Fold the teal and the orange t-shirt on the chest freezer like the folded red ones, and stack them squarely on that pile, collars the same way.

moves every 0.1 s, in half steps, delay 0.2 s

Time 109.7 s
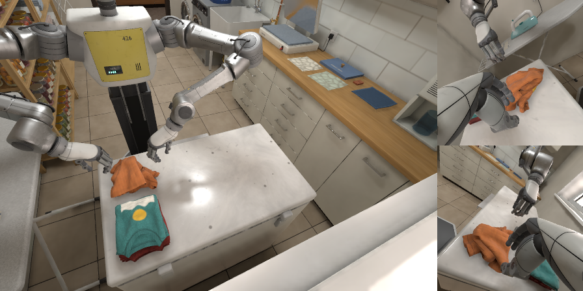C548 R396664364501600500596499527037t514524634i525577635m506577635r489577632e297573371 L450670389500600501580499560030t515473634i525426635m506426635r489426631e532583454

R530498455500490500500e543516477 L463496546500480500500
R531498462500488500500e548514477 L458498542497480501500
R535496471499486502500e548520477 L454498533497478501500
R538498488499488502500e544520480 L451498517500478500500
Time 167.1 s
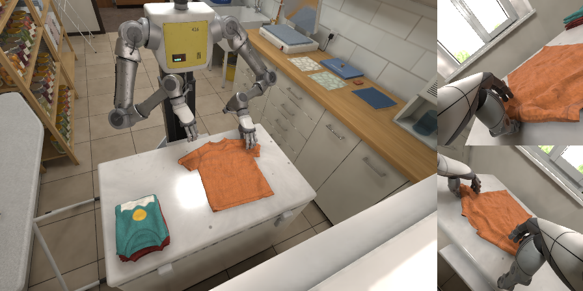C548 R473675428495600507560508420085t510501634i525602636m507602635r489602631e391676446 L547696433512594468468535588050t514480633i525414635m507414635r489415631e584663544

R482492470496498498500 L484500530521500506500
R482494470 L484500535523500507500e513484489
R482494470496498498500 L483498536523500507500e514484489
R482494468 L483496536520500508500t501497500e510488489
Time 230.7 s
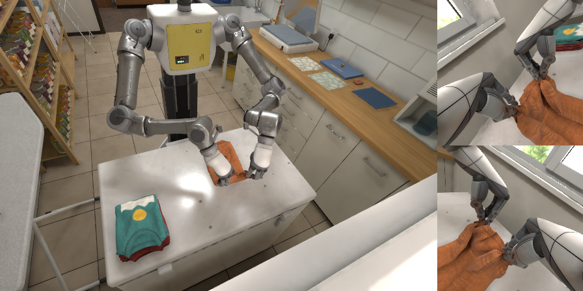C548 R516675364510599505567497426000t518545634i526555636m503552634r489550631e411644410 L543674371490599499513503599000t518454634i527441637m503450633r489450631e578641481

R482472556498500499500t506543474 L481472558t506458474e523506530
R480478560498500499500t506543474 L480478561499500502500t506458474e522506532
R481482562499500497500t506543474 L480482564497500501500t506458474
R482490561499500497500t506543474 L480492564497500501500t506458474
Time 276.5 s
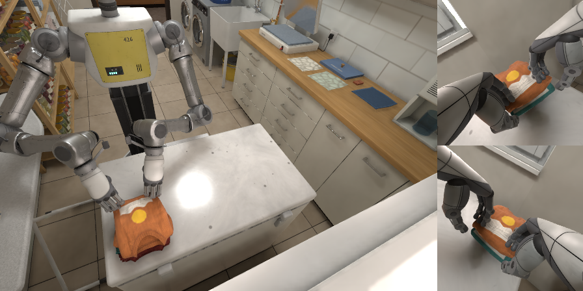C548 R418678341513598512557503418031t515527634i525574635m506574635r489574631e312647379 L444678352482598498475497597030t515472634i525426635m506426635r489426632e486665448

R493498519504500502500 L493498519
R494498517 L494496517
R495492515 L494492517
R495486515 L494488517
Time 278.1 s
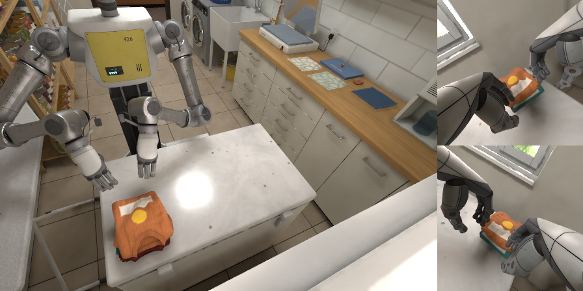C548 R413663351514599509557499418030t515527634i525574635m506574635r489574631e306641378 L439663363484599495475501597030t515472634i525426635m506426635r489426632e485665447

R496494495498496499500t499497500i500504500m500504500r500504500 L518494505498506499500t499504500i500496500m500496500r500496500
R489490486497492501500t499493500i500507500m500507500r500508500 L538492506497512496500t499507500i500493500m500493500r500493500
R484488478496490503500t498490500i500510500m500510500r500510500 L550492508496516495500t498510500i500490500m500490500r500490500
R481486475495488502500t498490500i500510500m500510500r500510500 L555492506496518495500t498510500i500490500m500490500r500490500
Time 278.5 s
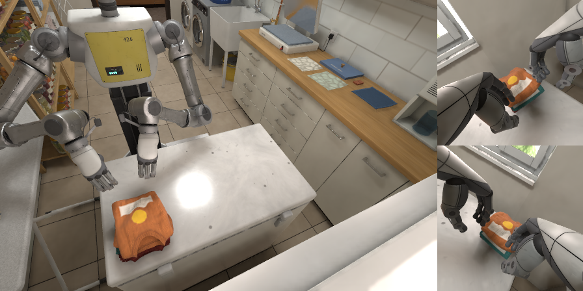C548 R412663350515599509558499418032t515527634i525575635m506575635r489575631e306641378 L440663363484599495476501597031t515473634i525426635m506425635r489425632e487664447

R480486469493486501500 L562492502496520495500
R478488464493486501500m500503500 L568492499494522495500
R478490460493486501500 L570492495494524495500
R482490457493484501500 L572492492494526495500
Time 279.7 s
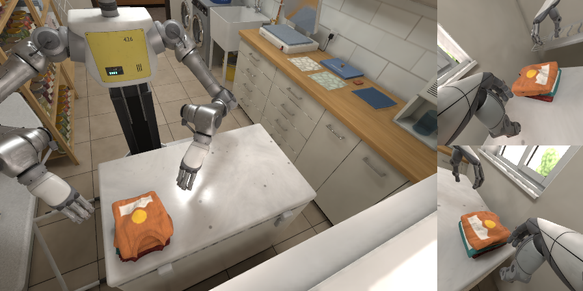C548 R401659321511599500584491447056t513515634i525587635m507587635r489588631e297625375 L482661353489599488531515594056t513486634i525413635m506413635r489412632e516651460

R496504442494482499500 L548512441491524500500
R497506445496482500500 L542512440491522500500
R500506448496484500500 L535514444492518498500
R499504453496486500500 L531512448495516497500
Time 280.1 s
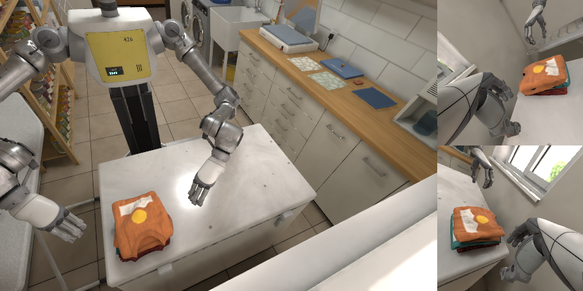C548 R399660306512599498591488461056t513515634i525587635m507587635r489588631e302622371 L494664340486598484548521585056t513486634i525413635m506413635r489412632e517642453

R501504462496488500500 L524510454495514497500
R502502470496490498500 L516508463495512497500
R501502485 L507504481
hold
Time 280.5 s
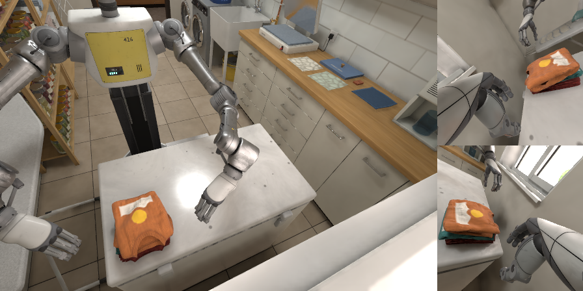C548 R399662296513599497595487471056t513515634i525587635m507587635r489588631e310621367 L500667328485597482558523578056t513486634i525413635m506413635r489412632e512634440

hold
L501496507500500500500
hold
hold
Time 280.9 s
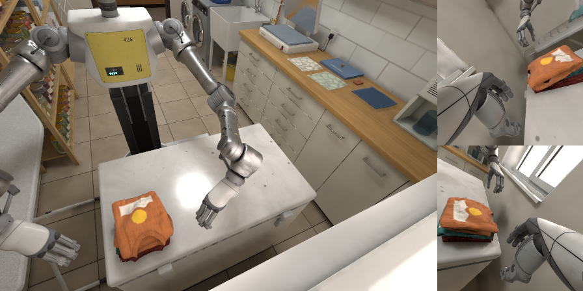C548 R400663293514599497596486474056t513515634i525587635m507587635r489588631e313621367 L502668324485597481562524575056t513486634i525413635m506413635r489412632e510631437

hold
hold
L493508514500506500500
L486518527500512500500
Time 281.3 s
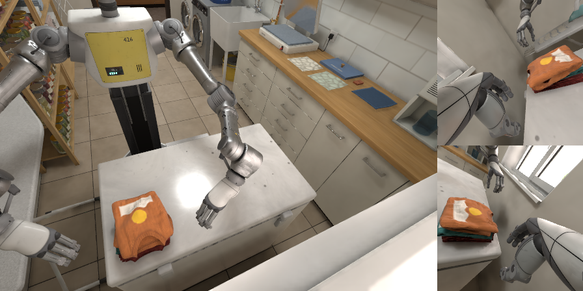C548 R400663293514599497596486474056t513515634i525587635m507587635r489588631e313621367 L502668324485597481562524575056t513486634i525413635m506413635r489412632e510631437

L479528532500516500500
L474534534500520500500
L468540531500524500500
L464544527500526500500
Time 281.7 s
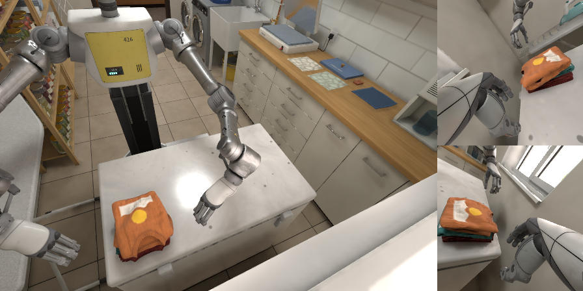C548 R400663293514599497596486474056t513515634i525587635m507587635r489588631e313621367 L499672328484597483567524570056t513486634i525413635m506413635r489412632e511634439

L462546517500526500500
L462546508500524500500
L462544501500522500500
L462540499500520500500
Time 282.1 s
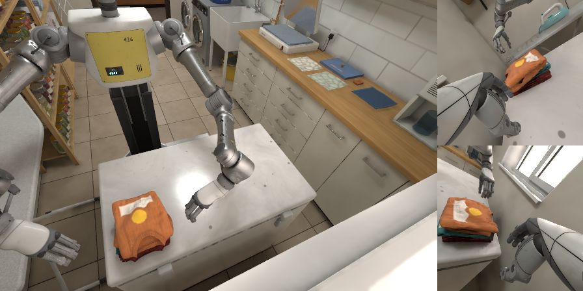C548 R400663293514599497596486474056t513515634i525587635m507587635r489588631e313621367 L491682333481597486579524556056t513486634i525413635m506413635r489412632e507637438

L467536499500516500500
L472526497500512500500
L484512501500508500500
L495500504
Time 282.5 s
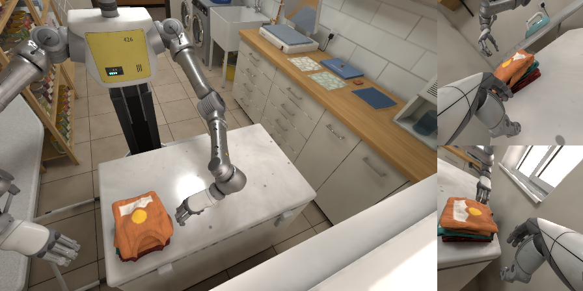C548 R400663293514599497596486474056t513515634i525587635m507587635r489588631e313621367 L483691332478597489587524543056t513486634i525413635m506413635r489412632e499636430

hold
L501496507
hold
hold
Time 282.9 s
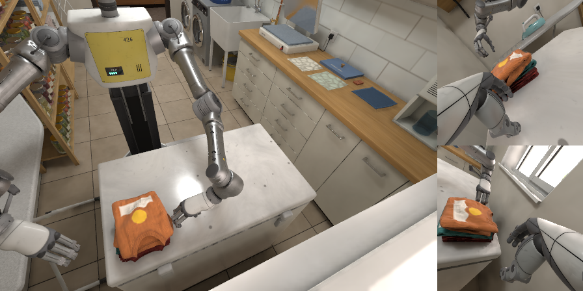C548 R400663293514599497596486474056t513515634i525587635m507587635r489588631e313621367 L481694332478597490588524540056t513486634i525413635m506413635r489412632e495634427

L499496506499500502500
L499496506498500504500
L497498505498498504500
L495498504497498505500
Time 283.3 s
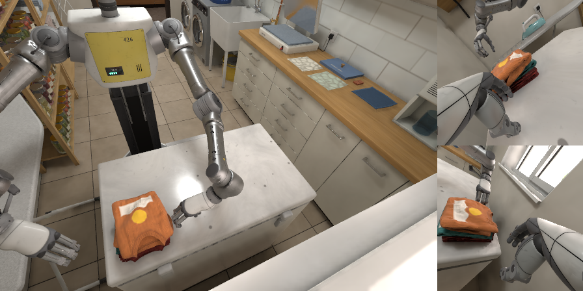C548 R400663293514599497596486474056t513515634i525587635m507587635r489588631e313621367 L481693332478597490588525540056t513486634i525413635m506413635r489412632e495634427

L493496505496500507500
L493496505496500507500
L491498504497500505500
L489498503497500505500
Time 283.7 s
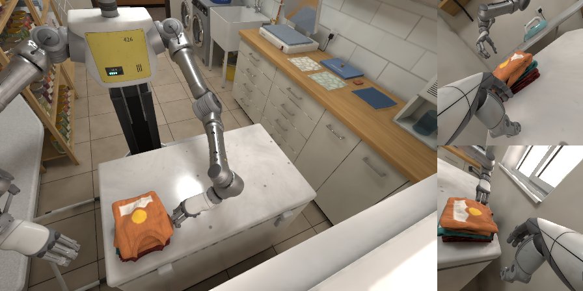C548 R400663293514599497596486474056t513515634i525587635m507587635r489588631e313621367 L480693331474596488587529540056t513486634i525413635m506413635r489412632e495634427

L487496503497500505500
L487494503497500505500
L486494502
L484492501499500502500
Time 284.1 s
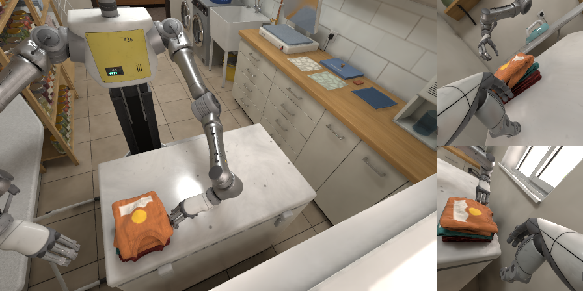C548 R400663293514599497596486474056t513515634i525587635m507587635r489588631e313621367 L478694331470594486585534540056t513486634i525413635m506413635r489412632e494634426

L484492501
L487492503
L493494505
hold
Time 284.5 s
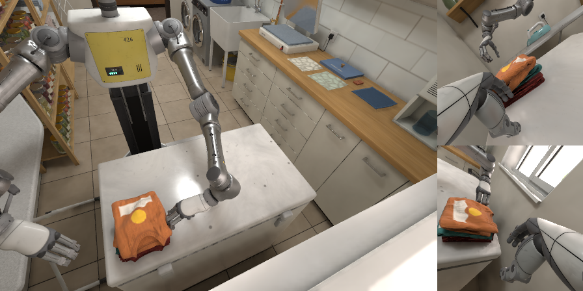C548 R400663293514599497596486474056t513515634i525587635m507587635r489588631e313621367 L476693329468594485585535539056t513486634i525413635m506413635r489412632e492634425

hold
hold
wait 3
L495494504499500502500
L493494505
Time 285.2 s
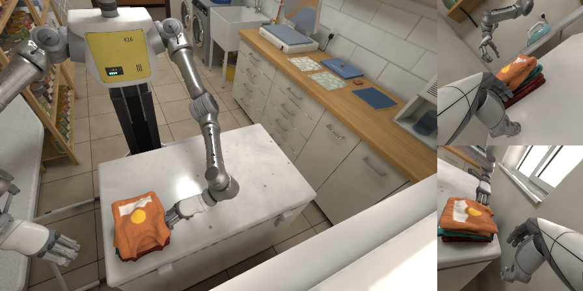C548 R400663293514599497596486474056t513515634i525587635m507587635r489588631e313621367 L474693329468594485585535539056t513486634i525413635m506413635r489412632e492634425

L491494504
L493494505
hold
hold
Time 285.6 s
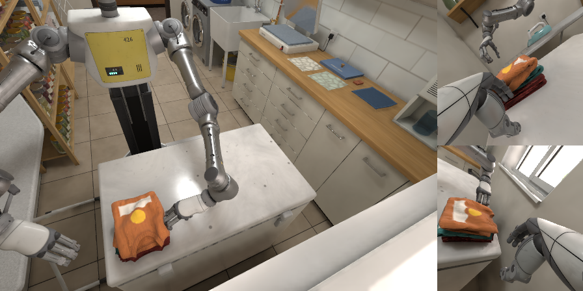C548 R400663293514599497596486474056t513515634i525587635m507587635r489588631e313621367 L473692328467593485585536539056t513486634i525413635m506413635r489412632e491634425

L503496511
L507496513
L513496514
L515496514
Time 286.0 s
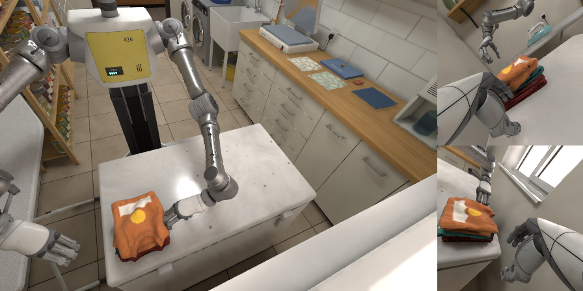C548 R400663293514599497596486474056t513515634i525587635m507587635r489588631e313621367 L474692329467593485585536539056t513486634i525413635m506413635r489412632e491634425

L510496512
hold
hold
hold
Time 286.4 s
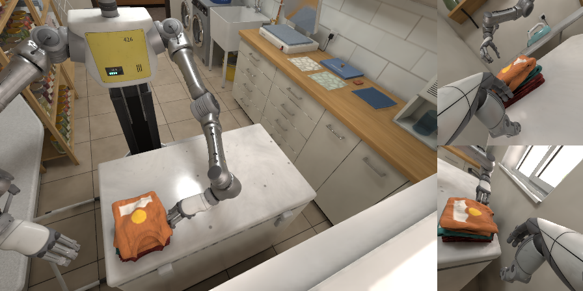C548 R400663293514599497596486474056t513515634i525587635m507587635r489588631e313621367 L476692330467593485585536539056t513486634i525413635m506413635r489412632e493634426

hold
hold
L499496511
L498494513
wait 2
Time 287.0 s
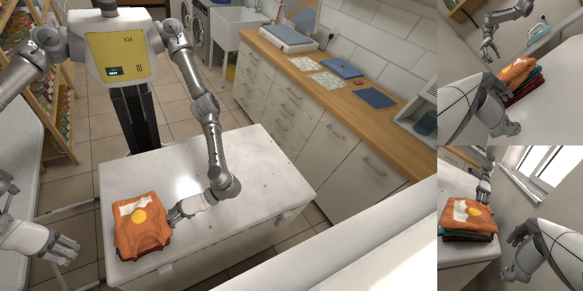C548 R400663293514599497596486474056t513515634i525587635m507587635r489588631e313621367 L476692330467593485585536539056t513486634i525413635m506413635r489412632e493635427

hold
L514494512501498498500
L531488518502494496500
L539482520503490495500e535504524
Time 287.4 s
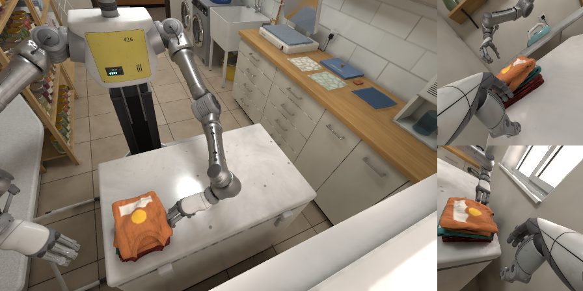C548 R400663293514599497596486474056t513515634i525587635m507587635r489588631e313621367 L476692331467593485585536539056t513486634i525413635m506413635r489412632e494636428

L541478516504484493500
L543470513505480494500
L542464510505476496500
L540456505503474495500
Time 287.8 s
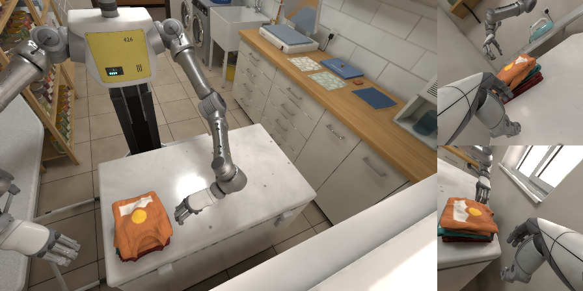C548 R400663293514599497596486474056t513515634i525587635m507587635r489588631e313621367 L484689333473595485583531547056t513486634i525413635m506413635r489412632e502638434

L537452503504474493500
L530448499505476494500
L521450497505480496500
L513454496502482496500
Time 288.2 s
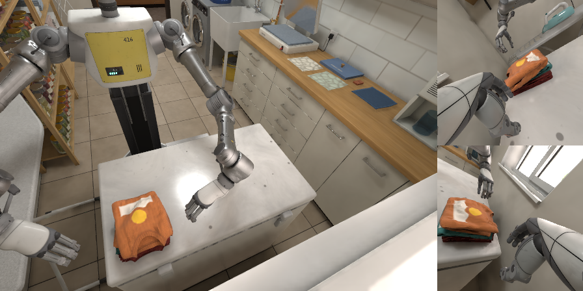C548 R400663293514599497596486474056t513515634i525587635m507587635r489588631e313621367 L493680334480597484574526563056t513486634i525413635m506413635r489412632e510639442

L509462496502486496500
L505478498
hold
hold
